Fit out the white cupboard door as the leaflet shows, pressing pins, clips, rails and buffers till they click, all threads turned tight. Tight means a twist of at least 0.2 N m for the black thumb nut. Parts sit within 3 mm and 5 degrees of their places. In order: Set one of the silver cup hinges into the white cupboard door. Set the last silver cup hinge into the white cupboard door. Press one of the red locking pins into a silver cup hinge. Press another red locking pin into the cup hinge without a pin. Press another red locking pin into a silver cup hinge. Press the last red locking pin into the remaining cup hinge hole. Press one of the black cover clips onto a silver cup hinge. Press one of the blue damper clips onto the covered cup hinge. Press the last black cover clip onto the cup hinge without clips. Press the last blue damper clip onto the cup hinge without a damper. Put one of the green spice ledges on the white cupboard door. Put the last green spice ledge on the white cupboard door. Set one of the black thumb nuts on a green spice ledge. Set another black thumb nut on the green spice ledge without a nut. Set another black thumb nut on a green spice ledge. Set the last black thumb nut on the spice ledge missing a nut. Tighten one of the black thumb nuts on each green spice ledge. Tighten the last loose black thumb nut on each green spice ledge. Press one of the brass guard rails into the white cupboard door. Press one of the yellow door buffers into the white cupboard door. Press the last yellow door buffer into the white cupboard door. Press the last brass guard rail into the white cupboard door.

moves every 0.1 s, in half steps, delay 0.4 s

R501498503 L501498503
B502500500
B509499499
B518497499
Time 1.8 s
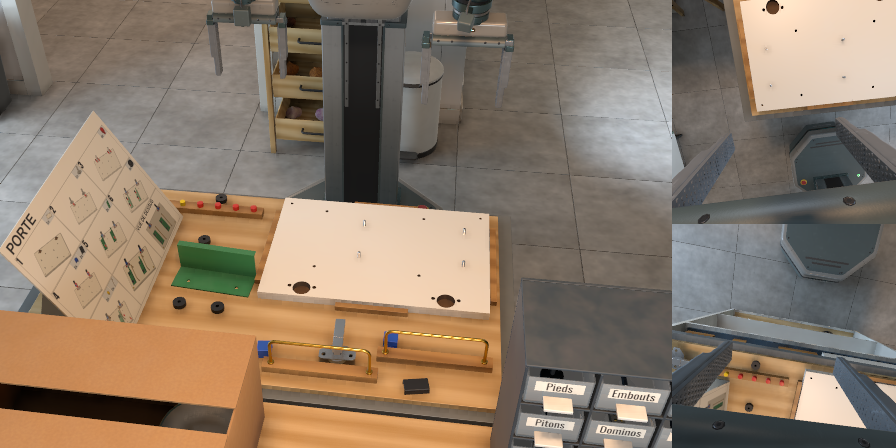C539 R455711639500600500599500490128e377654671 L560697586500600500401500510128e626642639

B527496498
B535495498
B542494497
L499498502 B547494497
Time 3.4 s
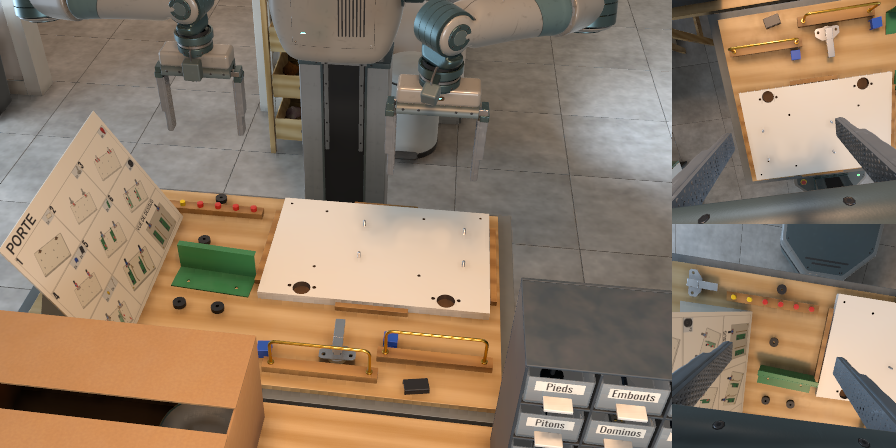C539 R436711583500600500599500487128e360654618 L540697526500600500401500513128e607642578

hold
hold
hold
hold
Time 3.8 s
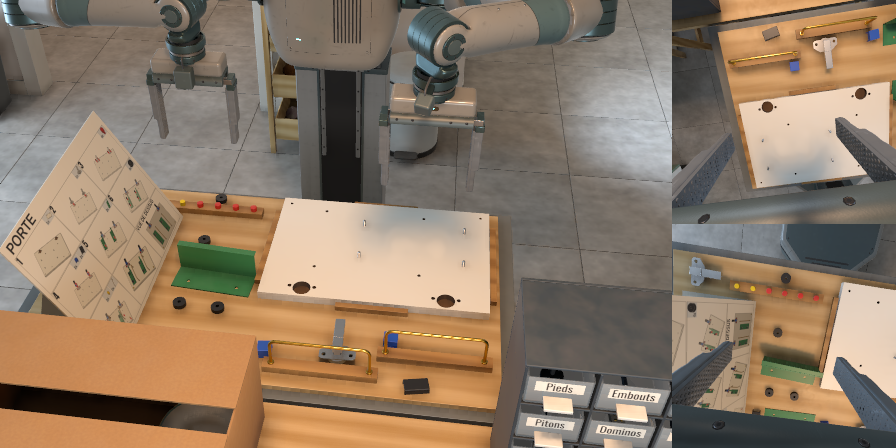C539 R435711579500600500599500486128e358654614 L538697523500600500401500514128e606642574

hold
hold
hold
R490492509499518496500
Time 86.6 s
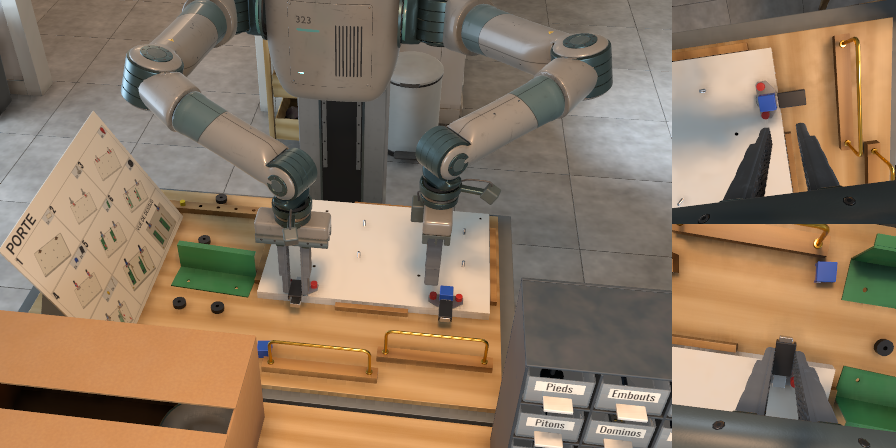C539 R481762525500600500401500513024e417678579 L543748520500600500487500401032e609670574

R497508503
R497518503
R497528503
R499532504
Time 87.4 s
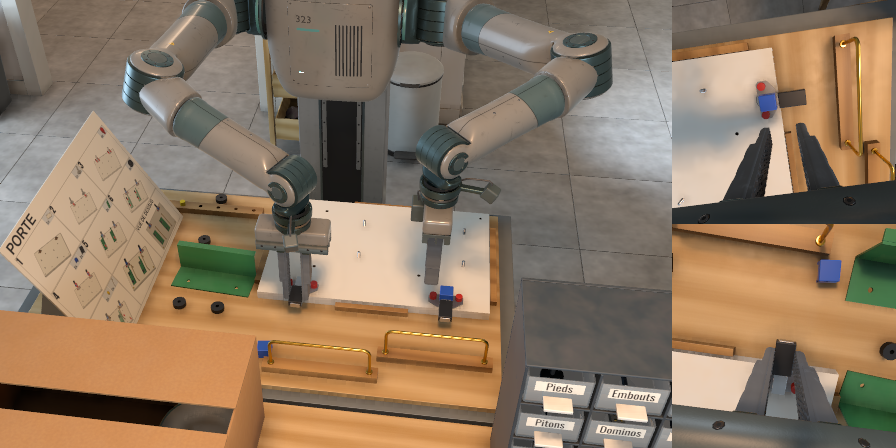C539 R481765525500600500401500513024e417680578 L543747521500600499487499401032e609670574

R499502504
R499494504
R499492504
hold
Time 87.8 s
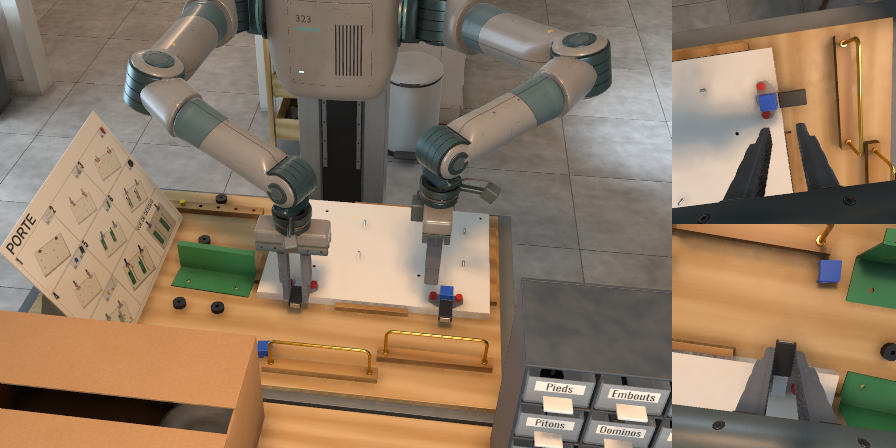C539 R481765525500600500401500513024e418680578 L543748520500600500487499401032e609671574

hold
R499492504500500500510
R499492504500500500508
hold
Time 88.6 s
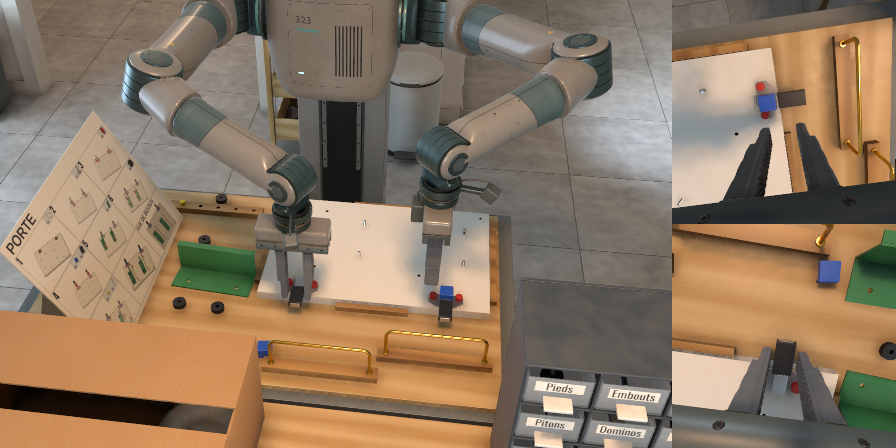C539 R481764525500600500401500513032e417679578 L543747520500600499487499401032e609670574

R480462480500496500500
R465468457500494500505
R448482426500492500500
R438498403500490500500
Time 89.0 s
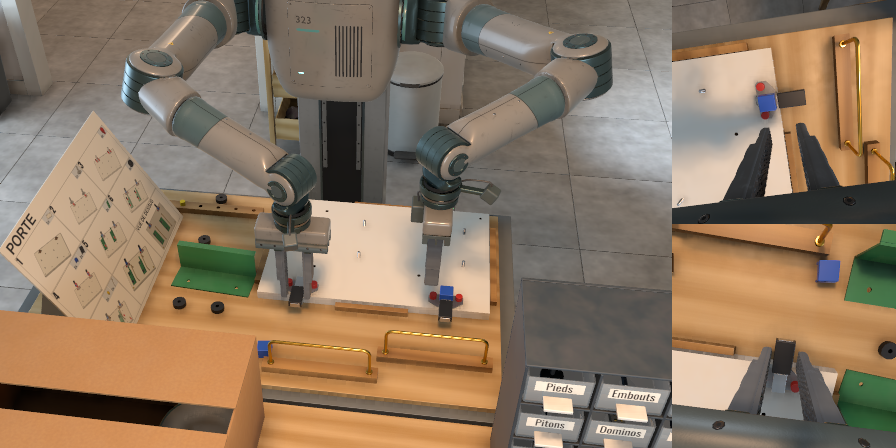C539 R481762525500600500401500513035e417678579 L543748520500600500487500401032e609670574

R440512391498490499500
R449520396498492499500
R467524422
R480520450
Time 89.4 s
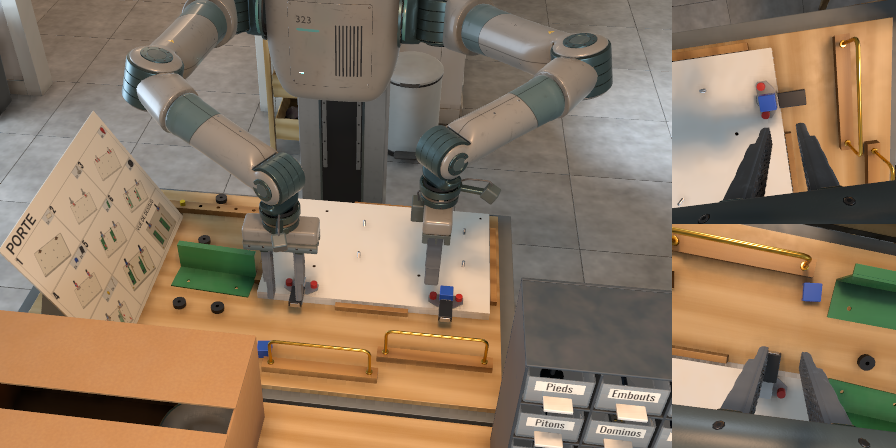C539 R474759514500600501400500509040e419679578 L543748520500600500487499401032e609670574

R492514476497498501500
hold
hold
hold
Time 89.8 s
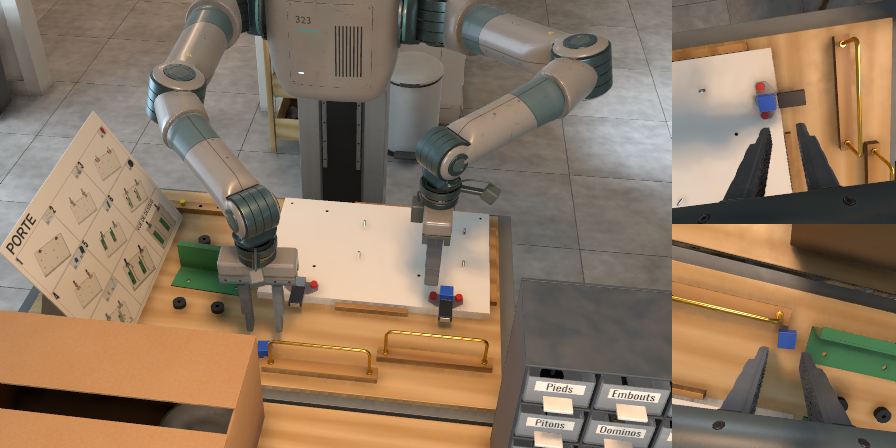C539 R468762500501600501400501506040e430686576 L543748520500600500487500401032e609670574

hold
hold
hold
hold
hold
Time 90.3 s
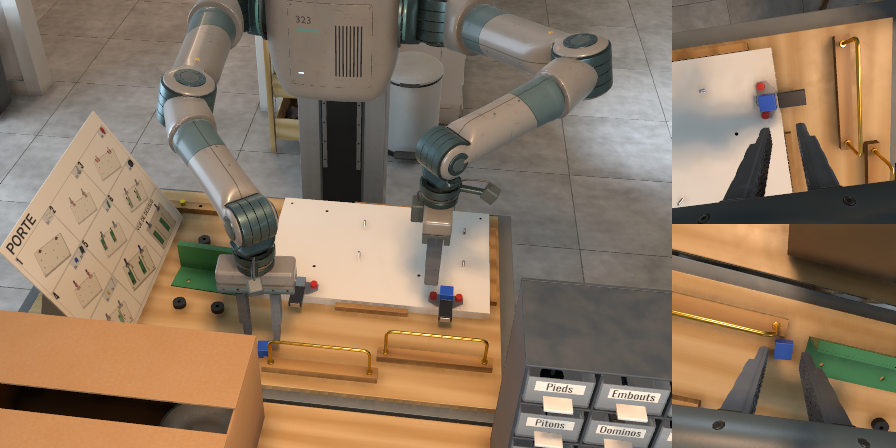C539 R467763498500600500400500505040e432687576 L543748520500600500487500401032e609670574

hold
R498512506500498500500
R500526506
R500538506500496500500
R501538504500496500500
R499526504
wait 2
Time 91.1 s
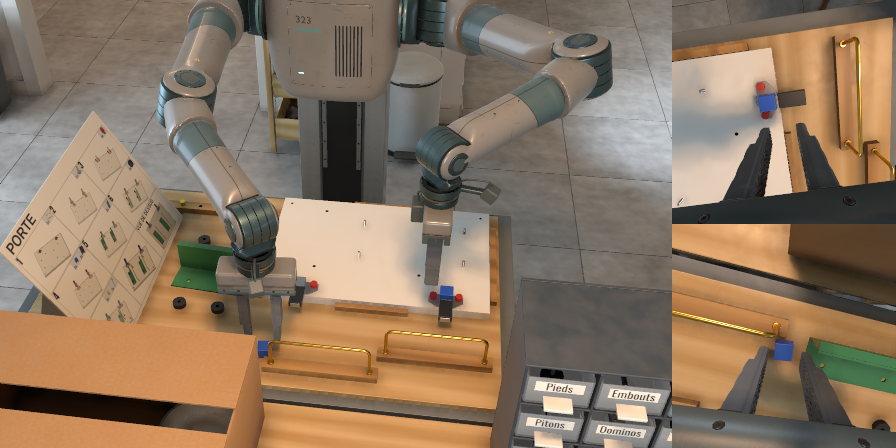C539 R468766498500600500400500504040e432689576 L543748520500600500487500401032e609670574

hold
R499498504498500499460
hold
hold
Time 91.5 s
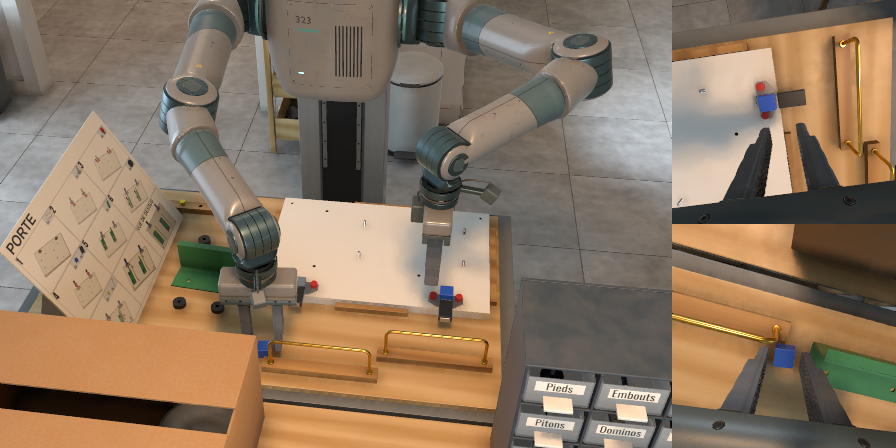C539 R468770498500600500400500503040e432691576 L543748520500600500487500401032e609670574

hold
R498496506
R497484508500498500500
R499470515500496500500
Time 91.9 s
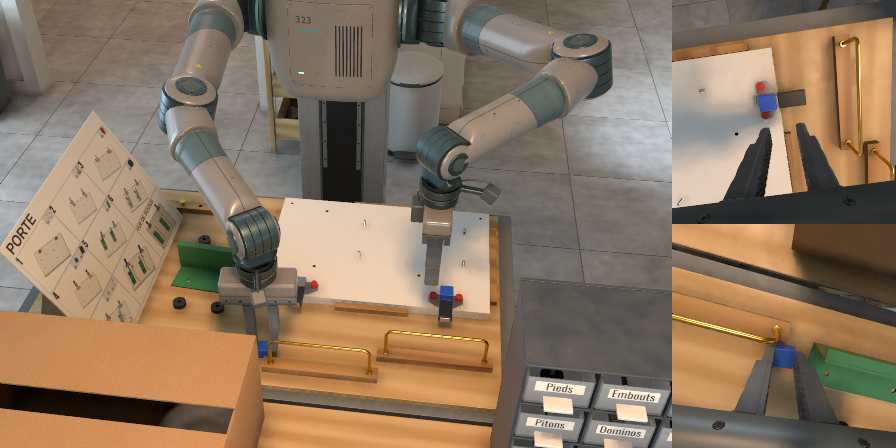C539 R468770498500600500400500503025e432691576 L543748520500600500487500401032e609670574

R502454535500490500500
R506444560500482500500
R513430588500468500500e422434516
R520420609500450500500
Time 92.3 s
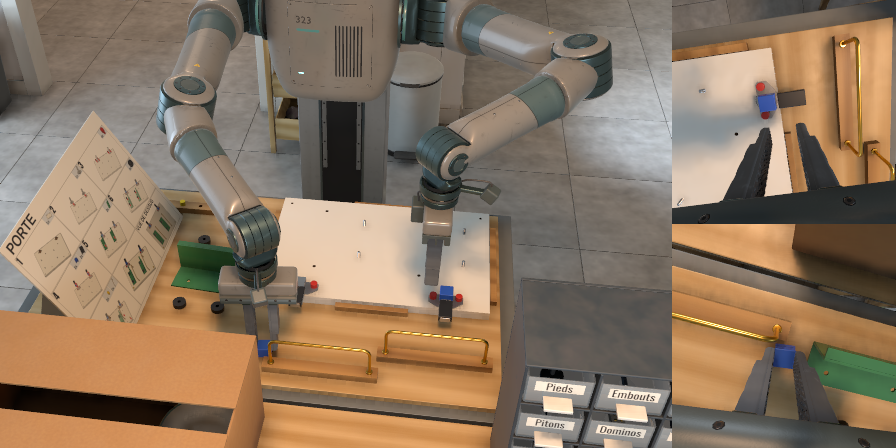C539 R468769499500600500400500502025e430690576 L543748520500600500487500401032e609670574

R528420621503430499500
R535432619503412499500
R540454606504394499500
R544474590502380501500
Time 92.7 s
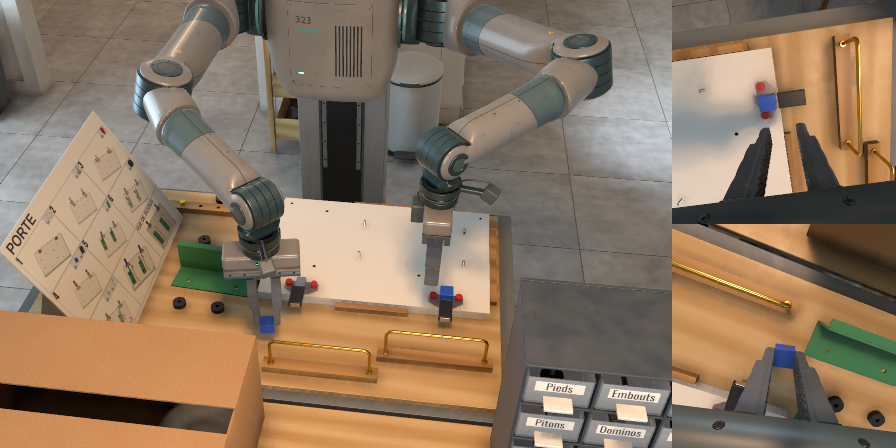C539 R470759510500600498401499486025e418679578 L543748520500600500487500401032e609670574

R544500571502372501500
R542518554502374501500
R532534535502394501500
R520538520502418501500
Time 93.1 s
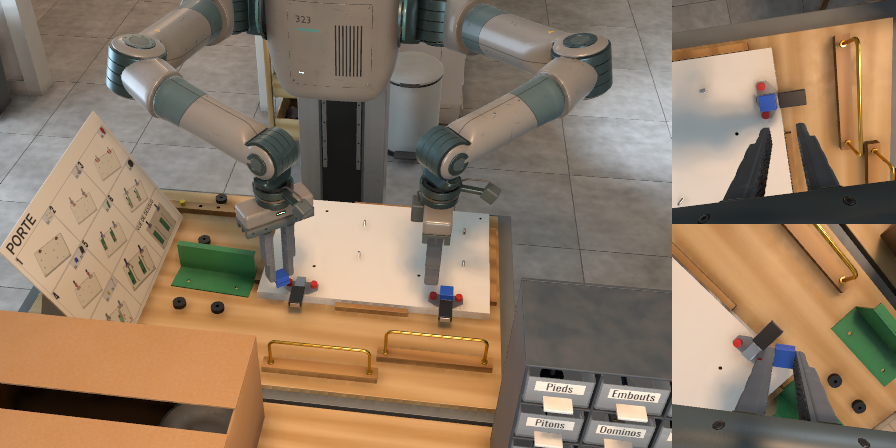C539 R476750528500600499423499436025e410672581 L543748520500600500487500401032e609670574

R509528510501450498500
hold
hold
hold
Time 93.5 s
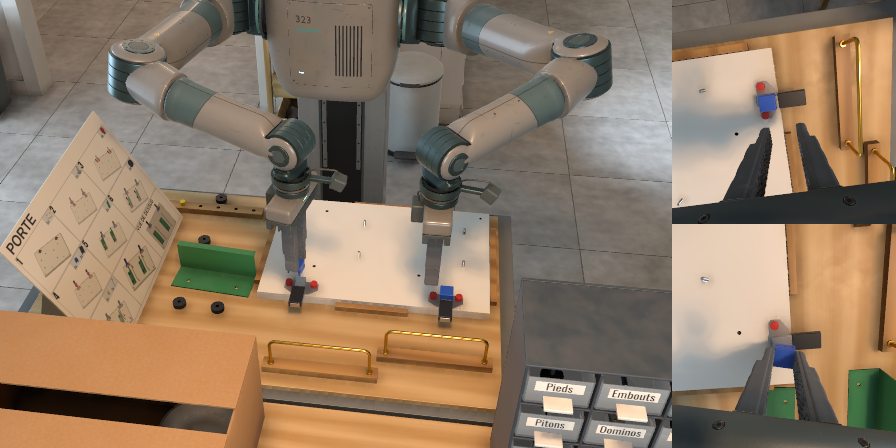C539 R482754534500600500476500403025e411676580 L543748520500600500487500401032e609670574

hold
hold
hold
R499500502
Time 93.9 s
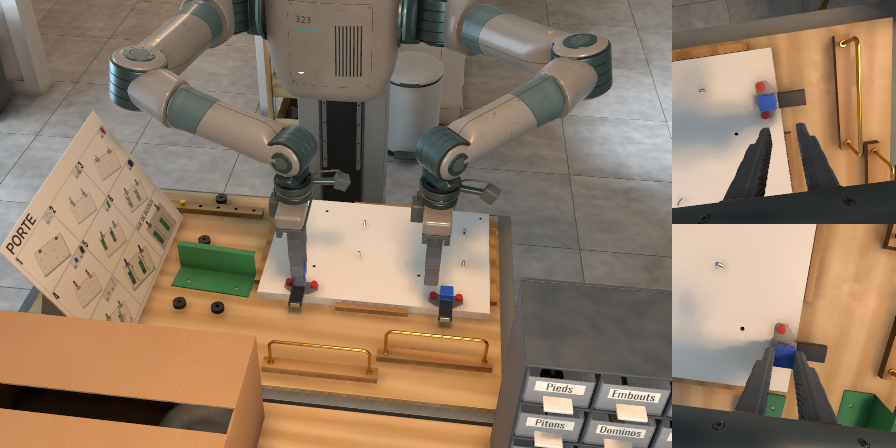C539 R482756535501600500486500401025e410678580 L543748520500600500487500401032e609670574

hold
R498500499
hold
R497498501
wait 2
R499510504499500502500
R499520504499500504500e512508496
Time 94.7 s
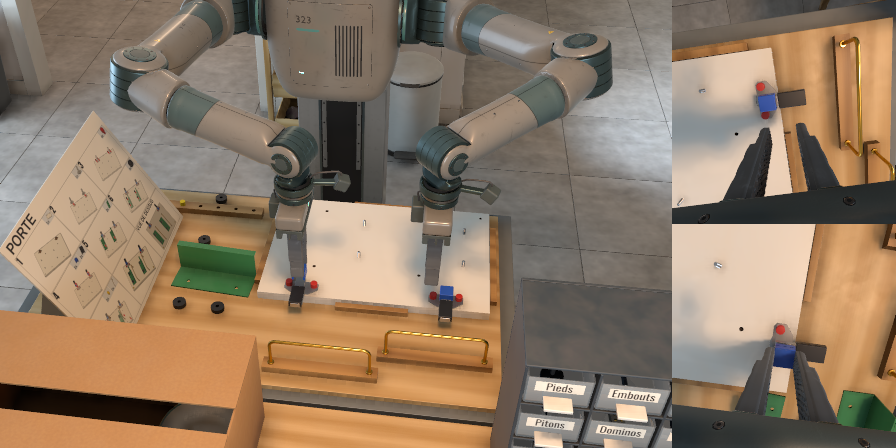C539 R482756534501600500486500401025e411678580 L543748520500600500487500401032e609670574

R499528504e515508495
R499524502e512508496
Re508508496
R499506502
hold
L499498504
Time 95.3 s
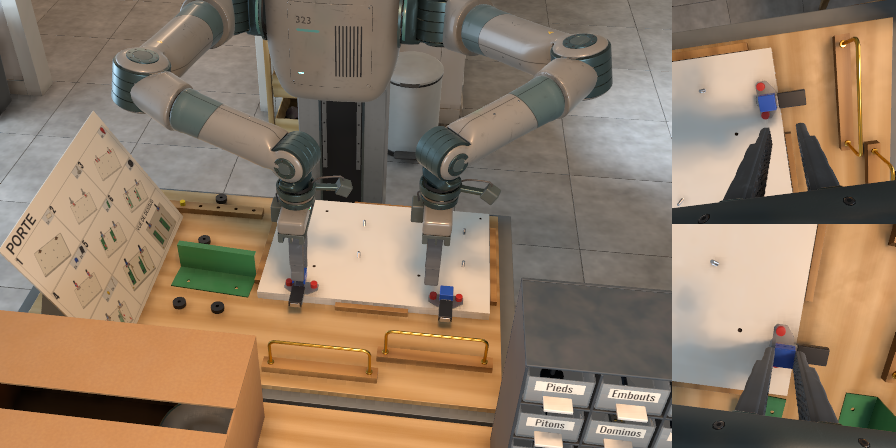C539 R483760535499600500486500401025e412679580 L543748520500600500487500401032e609670574

hold
hold
R499508504
R499520504
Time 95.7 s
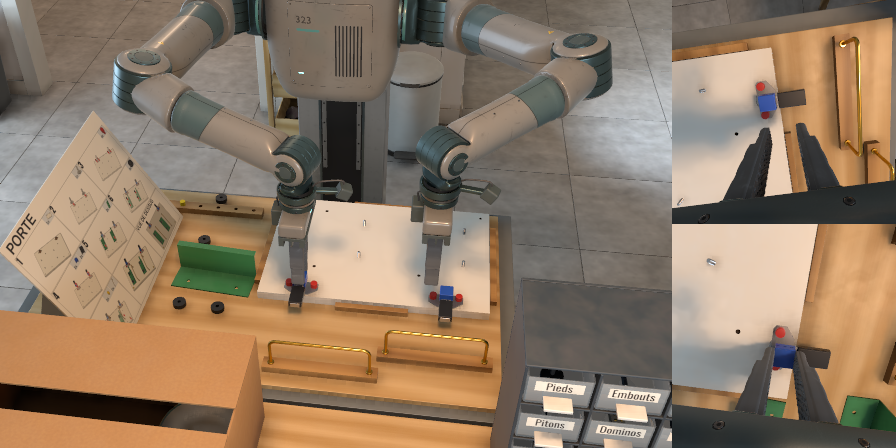C539 R483761534499600500486499401025e412679580 L543748520500600500487500401032e609670574

R497528503
R497532501
R497534501
R497532503502500501500
R497522503
R497512503
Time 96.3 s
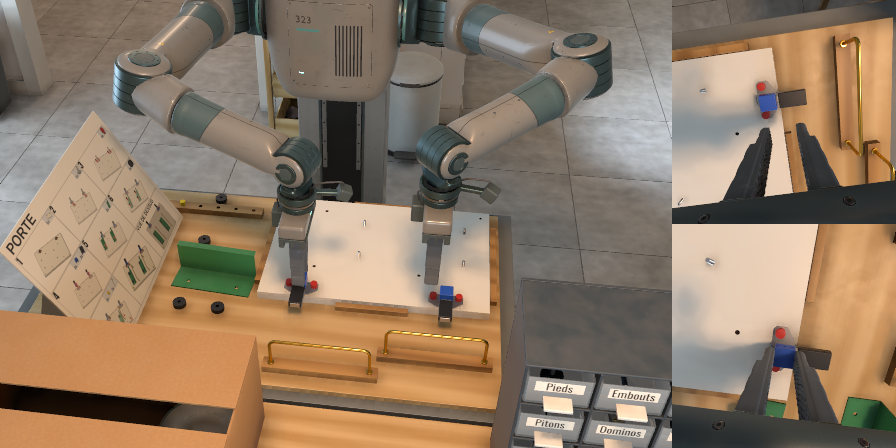C539 R483762534499600499486499401025e412680580 L543747521500600499487499401032e609670574

R497500503
R497492503
R497490503
hold
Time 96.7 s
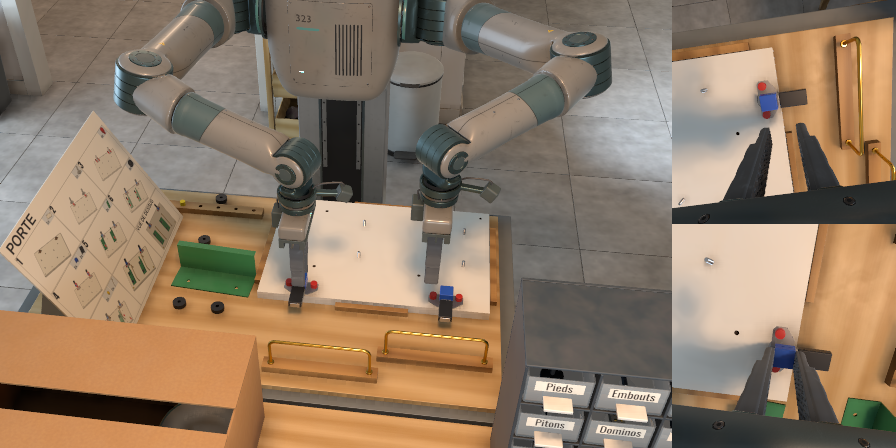C539 R483763534499600499486499401025e412681579 L543748521500600499487499401032e609671574

hold
hold
hold
hold
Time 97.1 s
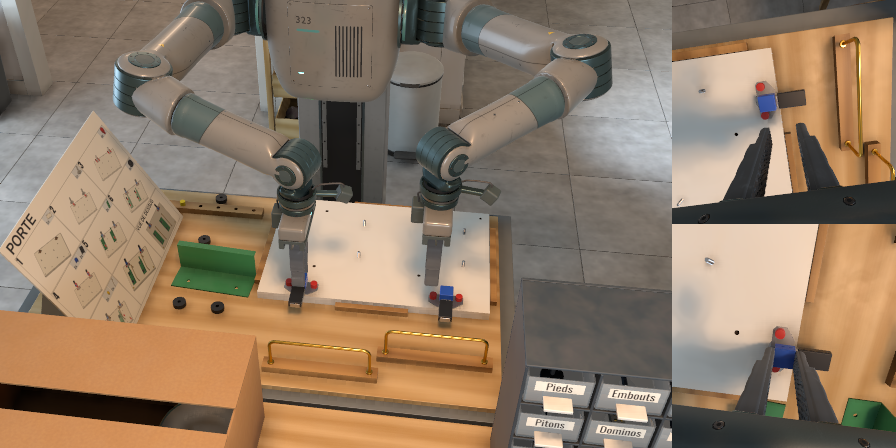C539 R483763534499600500486500401025e412681580 L543748520500600500487500401032e609670574

R499490502500500500510
R499490502500500500507
hold
hold
R497498503
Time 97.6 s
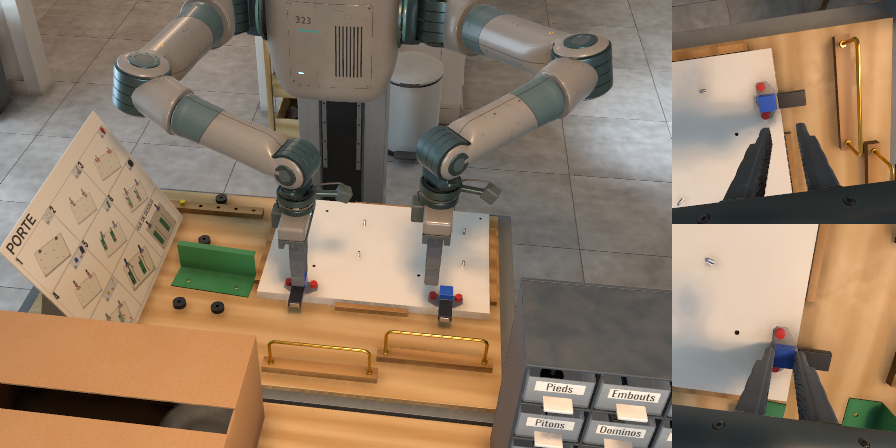C539 R483763535499600500486500401025e412680580 L543748520500600500487500401032e609670574

R497482503
R495462507
R482448521
R464444540 L492496505
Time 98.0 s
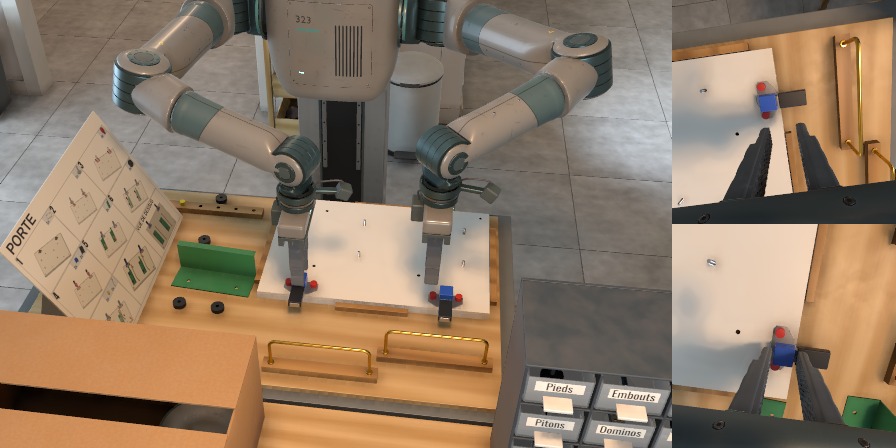C539 R483761535499600500486500401032e412680580 L543747520500600500487499401032e609670574

R440442565 L468496512500502500500
R421440588 L435496521
R405440604 L394496534500504500500
R396442615 L363496544e408490460
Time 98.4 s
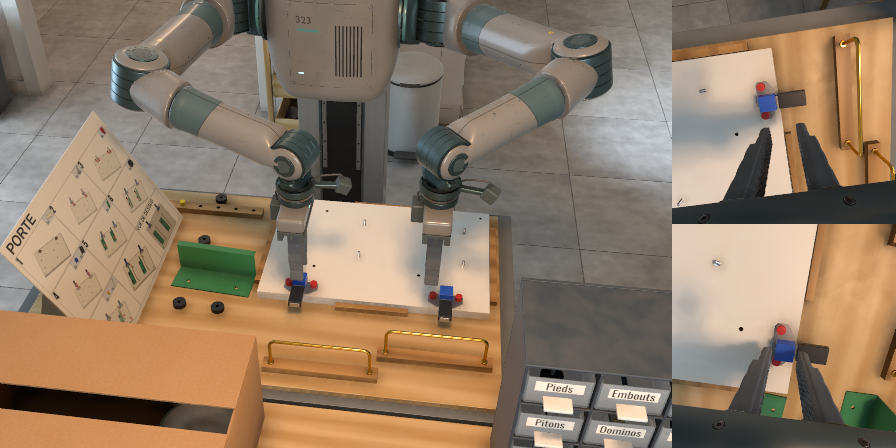C539 R481756536499600500486500401032e409676581 L543748520500600500487500401032e609670574

R392446620 L342496549498504499500e386486456
R392450622 L332496552e373486458
R390452622 L329498555500504500500e365490461
R390454622 L329498555
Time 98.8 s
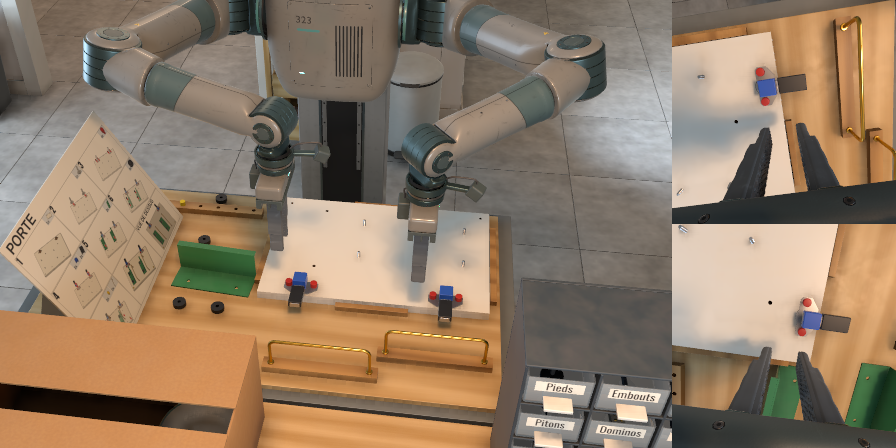C539 R469746550499600499486499401032e391669590 L532747524499600500486500401032e601669570

R391456624e390482609 L329500555
R391458624e393486618 L329500555499504502500
R393458623502500501500 L329504555
R401462615 L330506553499504502500
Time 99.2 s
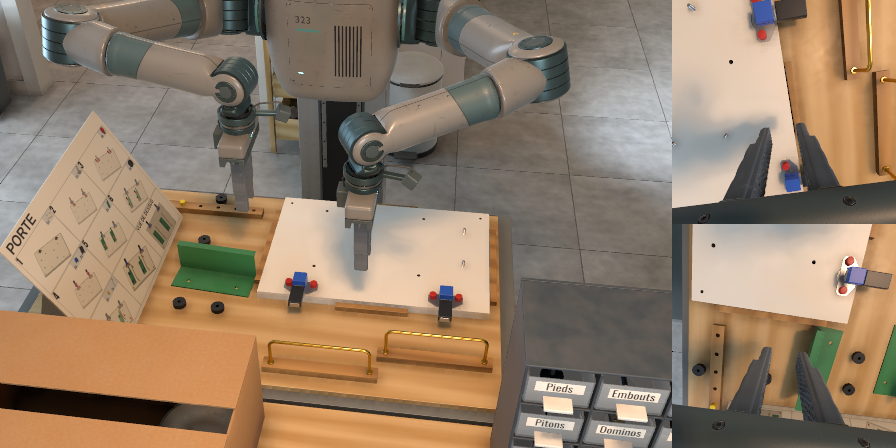C539 R451738569499600499486499401032e371664605 L505747532500600499484499401032e580667564

R418468596 L331510553
R439478574 L334512552500504500500
R465486543 L346518548e349524524
L367526543499504502500e364524527
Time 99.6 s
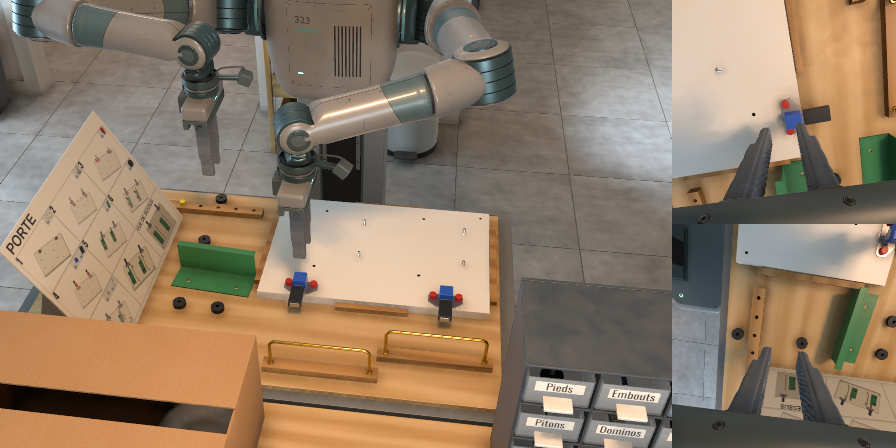C539 R433731589500600499486499401032e354663625 L477748540500600500482500402032e555667562

R497496508 L405532532e403526522
L444532518
L476522508
hold
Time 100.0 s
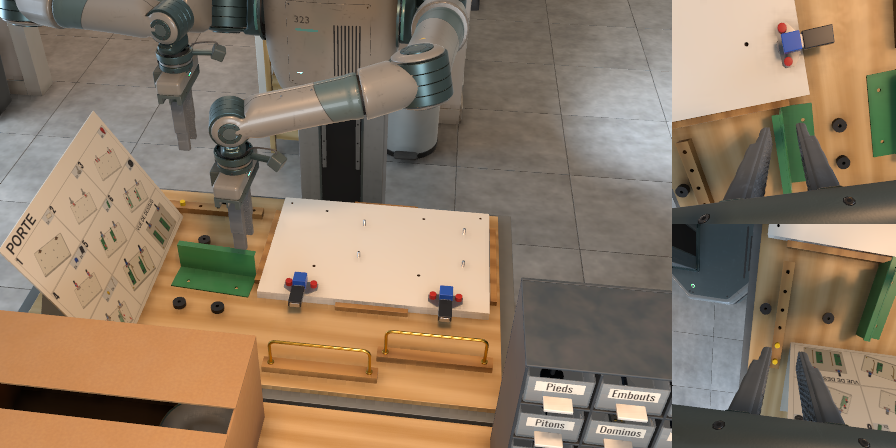C539 R423728600500600499486499401032e347664636 L449750549501600500480500402032e530670565

hold
hold
L501498503
hold
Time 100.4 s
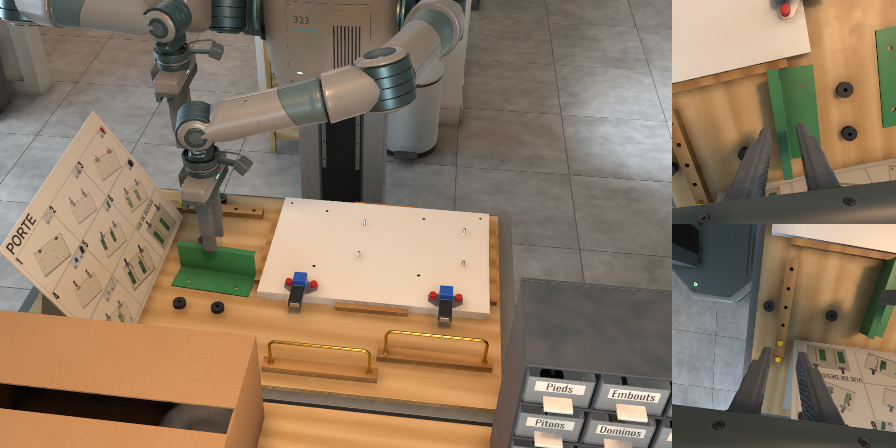C539 R423728600499600500486500401032e347664636 L440755552500600500479500402032e522673567

R504498501
L506498502
R506498502
hold
R504498501
hold
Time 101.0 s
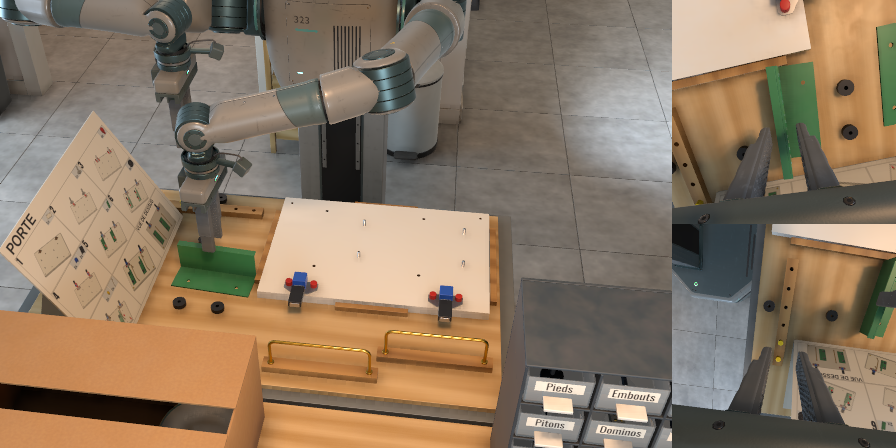C539 R423728600499600500486500401032e347664636 L439755552500600500479500402032e522673567

hold
L504514506
L508530507
L508544507
L505546504
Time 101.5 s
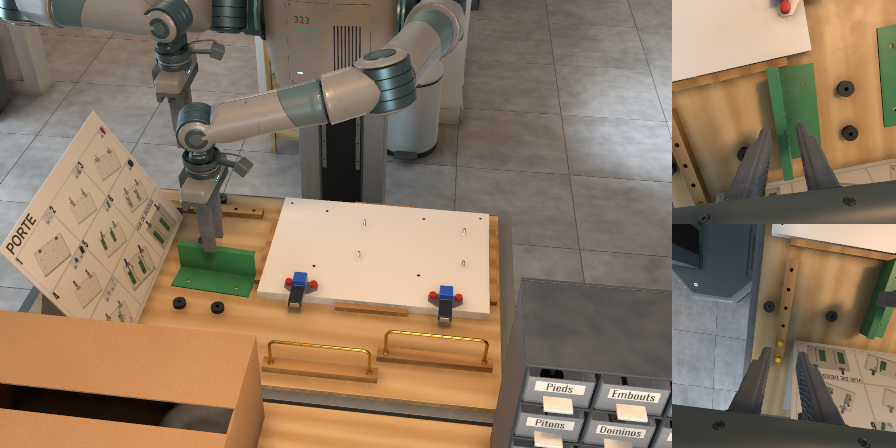C539 R423728600499600500486500401032e347664636 L440755552500600500479500402032e523673567

L503534503
hold
L501504503500500500500
hold
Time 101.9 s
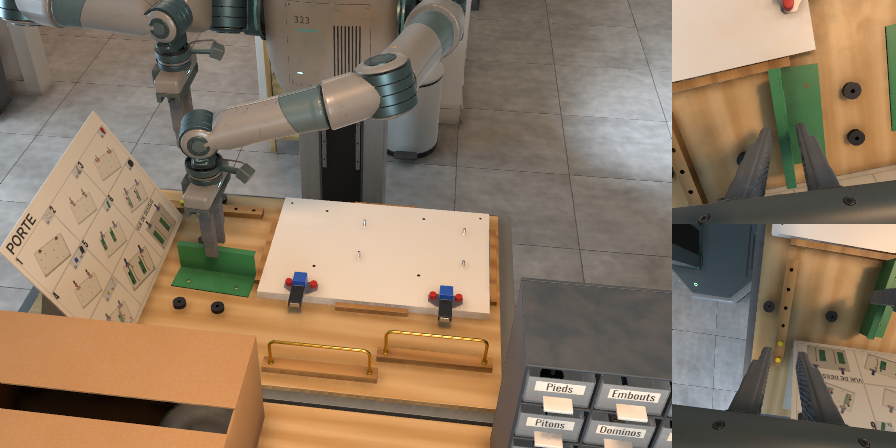C539 R423728600499600500486500401032e347664636 L440761552500600500479500402032e523676566

hold
hold
L501498503500500500468
hold
hold
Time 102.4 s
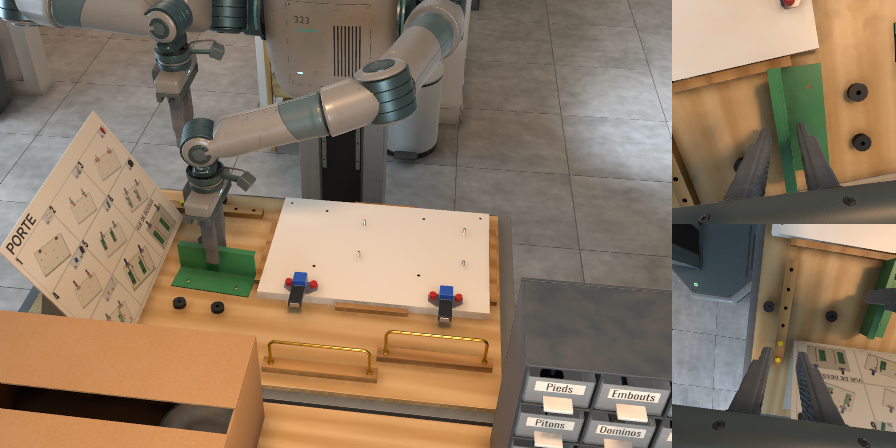C539 R423728600499600500486500401032e347664636 L440764553500600500479500402032e523678566

hold
L504484501
L504462501
L510440502500494500500
L524428504500482500500
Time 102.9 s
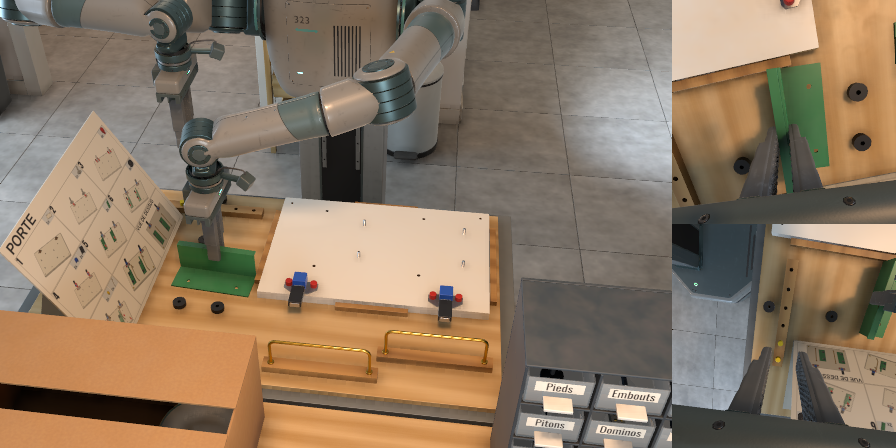C539 R423728600499600500486500401032e347664636 L440764553500600500479500402014e523678566

L557428508500458500500
L598428510500426500500
L636436513500402500500
L660446518500388500500
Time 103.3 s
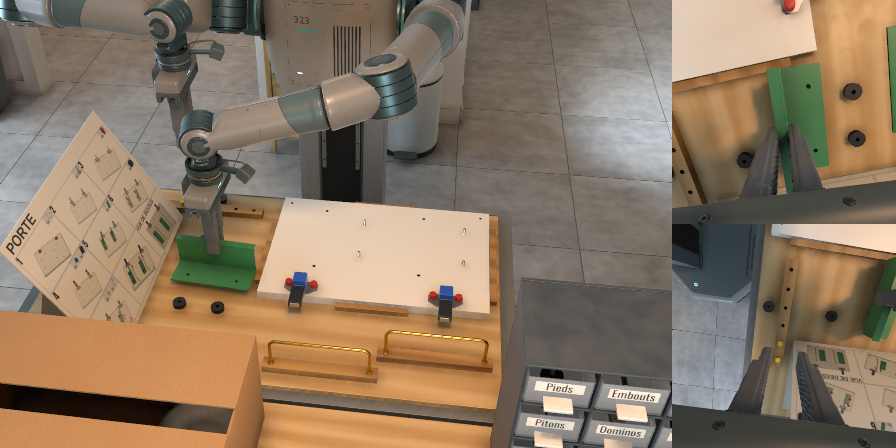C539 R423728600499600500486500401032e347664636 L441757553500600500482500402013e524674566

L669456521502384501500e656430504
L675466521503386499500e657438513
L675472521503390499500e658444523
L678480520503398499500e657454532
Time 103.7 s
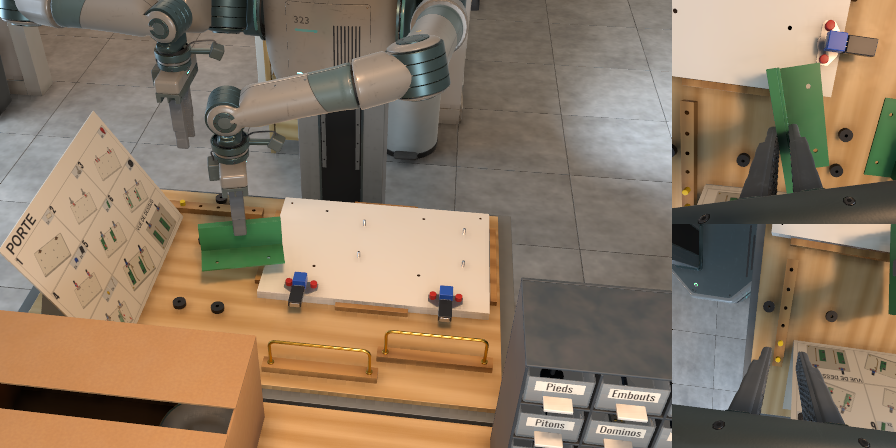C539 R423728600499600500486500401032e347664636 L460746554500600499530499404013e543662564

L680484521501408498500
L680488521501418498500
L680494521501432498500
L680500521501446498500
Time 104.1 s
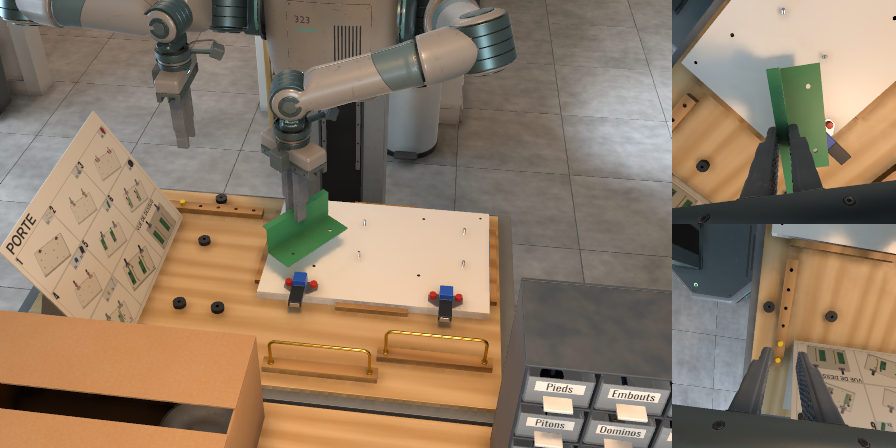C539 R423728600499600500486500401032e347664636 L488742557500600500580500440013e570652567

L680506521503464499500e661514572
L678514520
L670526519501492498500
L653538518
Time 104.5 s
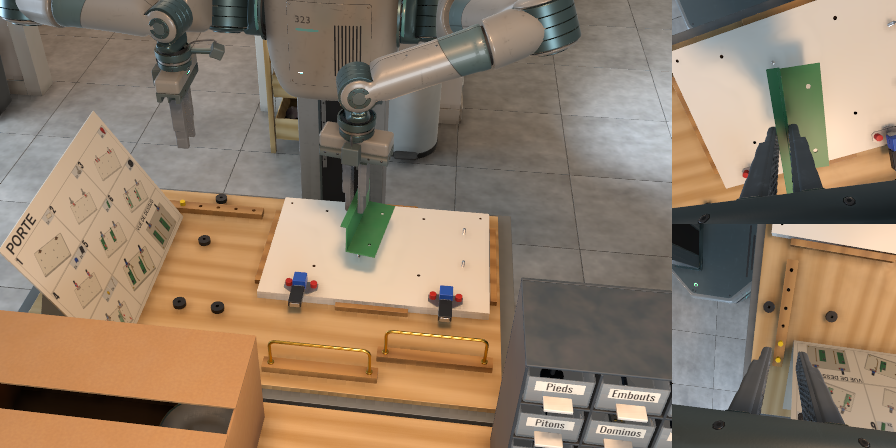C539 R423728600499600500486500401032e347664636 L517740560500600500597500478013e597649576

L618548515
L577552511501500498500e558540534
L540544506
L516528504
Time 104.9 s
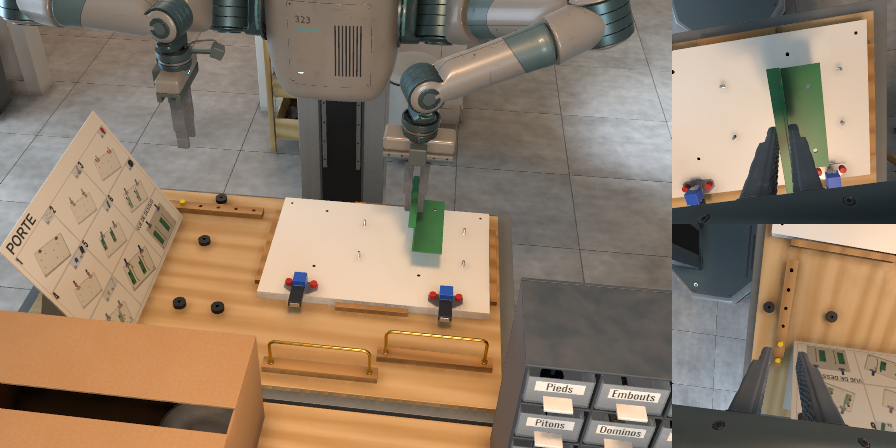C539 R423728600499600500486500401032e347664636 L544744563499600500599501486013e623655589

hold
hold
hold
L502510501
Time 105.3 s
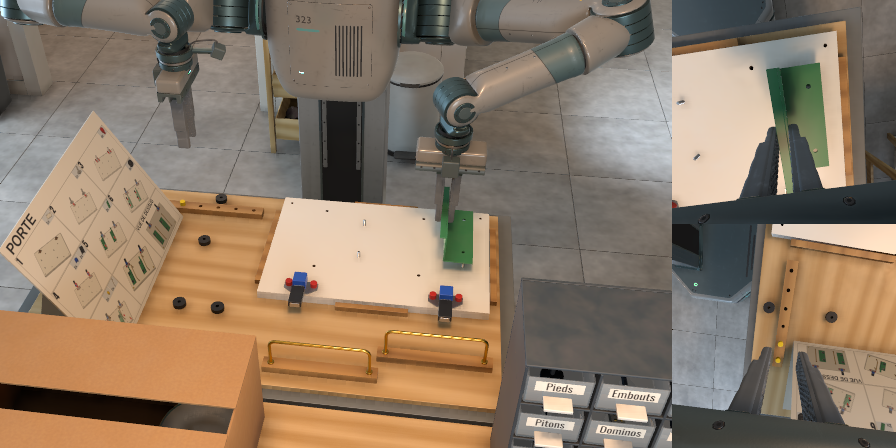C539 R423728600499600500486500401032e347664636 L554752564500600501599500486013e630661593

L503522499
L502528501
L500528500
L499526502
L499524502
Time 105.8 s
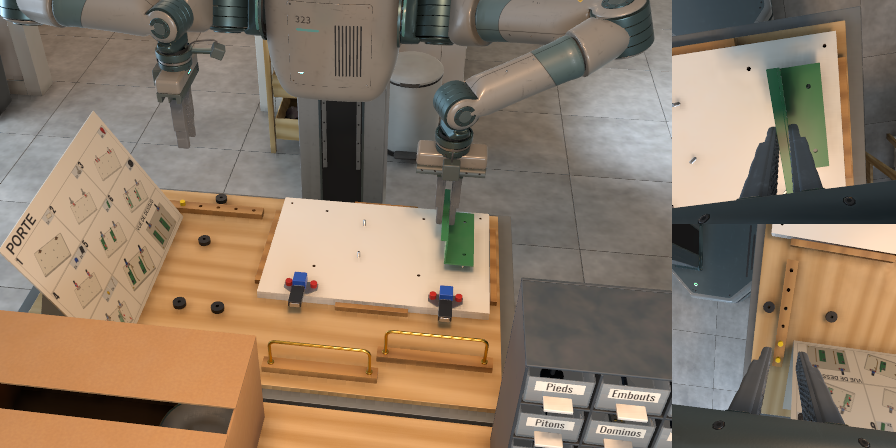C539 R423728600499600500486500401032e347664636 L555753564500600500599500486013e631662593

L501516503
hold
hold
hold
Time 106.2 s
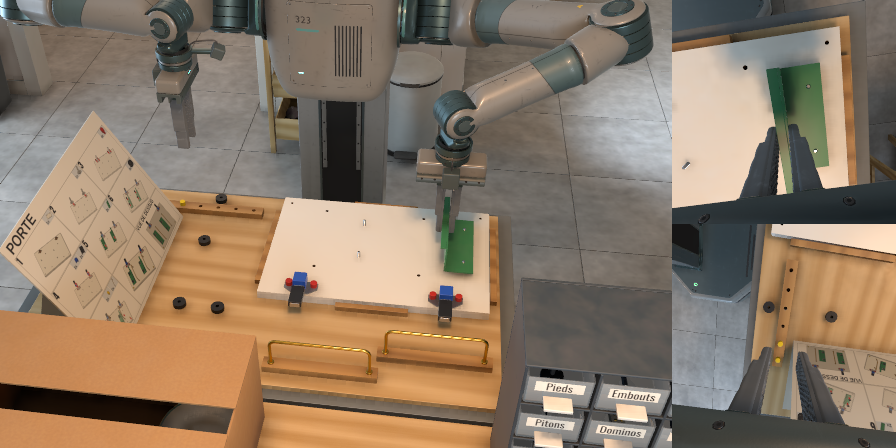C539 R423728600499600500486500401032e347664636 L555758563500600500599500486013e630664592

L501502503500500500510
hold
hold
L499498502
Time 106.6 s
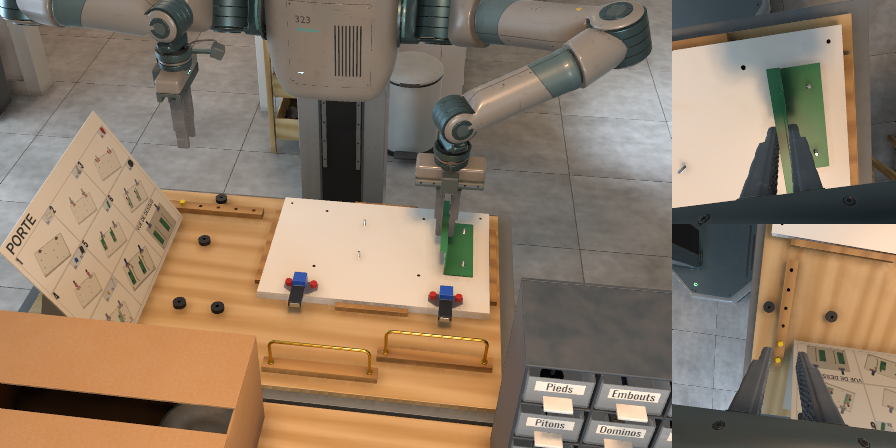C539 R423728600499600500486500401032e347664636 L555759563501600500599499486013e630664591

R504500489 L499486502
R510502465 L499468502
R518508432e526496452 L497452501
R526514401e542498430 L496446501
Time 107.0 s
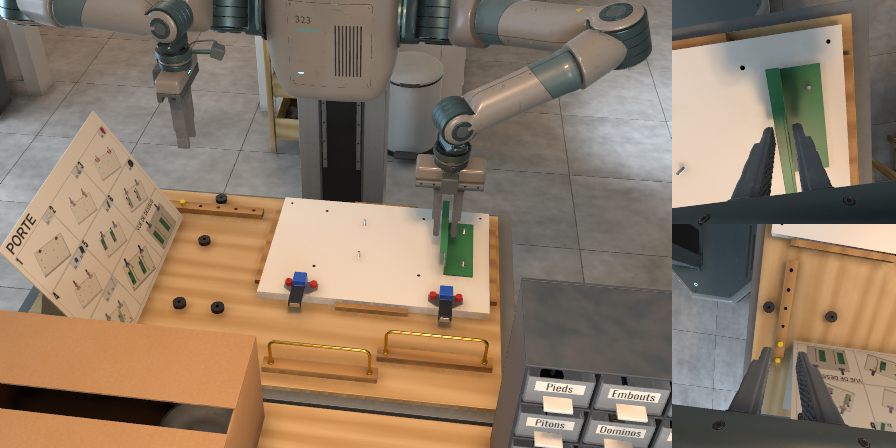C539 R423728600499600500486500401032e347664636 L555760563501600500599499486023e630665591

R531518373e552502417 L480450503
R533522357e561508407 L451460506e461466477
R534526348e568512406 L419470511e433462456
R531528345e572516407 L391480512e406464438
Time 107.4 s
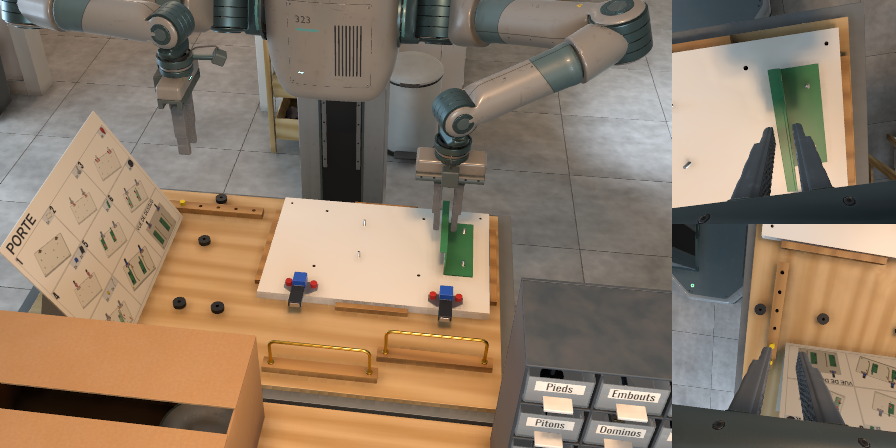C539 R426729591499600500486500401032e351664629 L554754564501600500599499486023e630662592

R530528343e578518409 L384486513499500502500e399468438
R529530345e581522412 L398494512
R529532345e587526414 L428496510
R529534345e592530418 L461498507
